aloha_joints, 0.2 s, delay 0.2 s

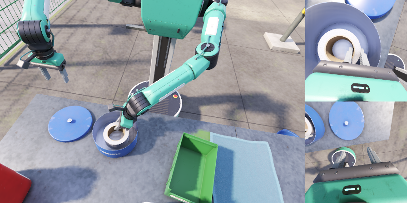R joints 115 52 -121 81 -73 82 -157, 659 -428 219, 0 1 -100, 0 -100 -1, 70. L joints 82 -5 -103 42 -66 54 -43, 735 -157 42, 5 -47 -88, -99 -14 1, 22. Torso joints 695. Camera 1126 0 755, -62 -1 -78, -14 99 9
[1.436, -0.088, -1.800, 0.739, -1.154, 0.939, -0.749, 0.20, 2.009, 0.913, -2.110, 1.416, -1.278, 1.430, -2.735, 0.63, 0.695]

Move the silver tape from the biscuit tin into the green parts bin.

[1.444, -0.082, -1.800, 0.752, -1.154, 0.941, -0.740, 0.00, 2.009, 0.913, -2.110, 1.416, -1.278, 1.430, -2.735, 0.63, 0.695]
